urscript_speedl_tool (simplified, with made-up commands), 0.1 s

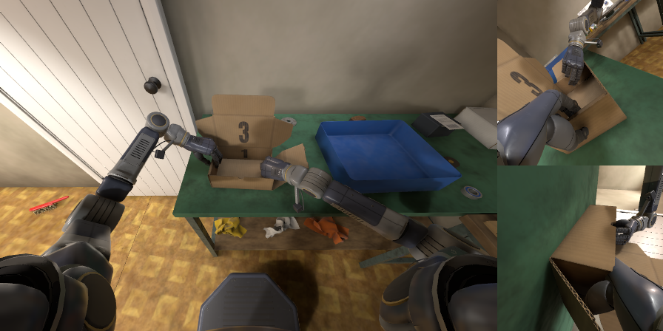R 87 517 430, 7 58 81, -100 0 9, 0, tips 14 38 124, 23 50 125, 5 50 125, -10 43 56, -22 41 51. L -139 502 428, 26 97 0, -96 26 6, 4, tips 15 -38 123, 23 -57 125, 6 -57 125, -10 -41 63, -21 -39 57. Base. Head 0 50. Camera 553, 0 77 64, 100 0 0

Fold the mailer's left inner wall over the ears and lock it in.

right: speedl(in_tool([0.000, 0.000, 0.000, 0.00, 0.00, 0.00]), a=5)
right: rq_move(255)
right: set_thumb([0.000, 0.000, 0.000])
right: set_index([0.000, 0.000, 0.000])
right: set_middle([0.000, 0.000, 0.000])
right: set_ring([0.000, 0.000, 0.000])
right: set_little([0.000, 0.000, 0.000])
left: speedl(in_tool([0.000, 0.002, 0.009, -0.35, 0.02, 0.00]), a=5)
left: rq_move(255)
left: set_thumb([0.000, 0.000, 0.000])
left: set_index([0.000, 0.000, 0.000])
left: set_middle([0.007, 0.012, 0.001])
left: set_ring([0.000, -0.007, -0.010])
left: set_little([0.000, 0.000, 0.000])
set_base([0.000, 0.000, 0.00])
set_head([0.00, 0.00])
